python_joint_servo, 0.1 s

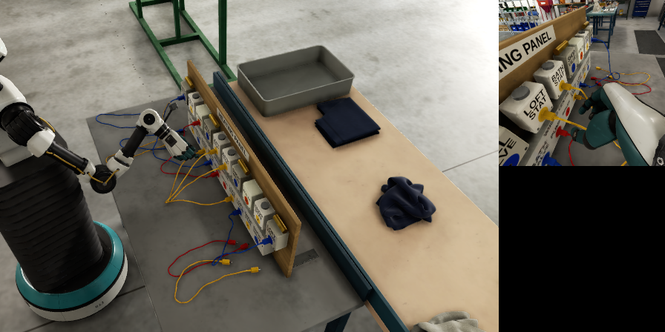R joints 29 27 102 -19 -101 104, 513 -500 215, 62 -17 -77, -27 -96 0, 15, tips 15 26 124, 15 68 126, 6 43 74, -10 41 66, -21 39 59. Torso joints 369. Base. Camera -224 -1583 1506, 48 50 -72, 75 -66 4
arm.servo_j([0.501, 0.472, 1.788, -0.339, -1.759, 1.815])
arm.gripper.move(0.015)
arm.move_thumb(0.015, 0.026, 0.124)
arm.move_index(0.015, 0.068, 0.126)
arm.move_middle(0.006, 0.043, 0.074)
arm.move_ring(-0.010, 0.041, 0.066)
arm.move_little(-0.021, 0.039, 0.059)
torso.move(0.369)
base.move(0.000, 0.000, 0.000)

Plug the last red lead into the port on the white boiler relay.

arm.servo_j([0.499, 0.477, 1.786, -0.333, -1.757, 1.818])
arm.move_thumb(0.015, 0.025, 0.124)
arm.move_middle(0.006, 0.044, 0.074)
arm.move_little(-0.021, 0.040, 0.059)
base.move(-0.001, -0.004, 0.000)
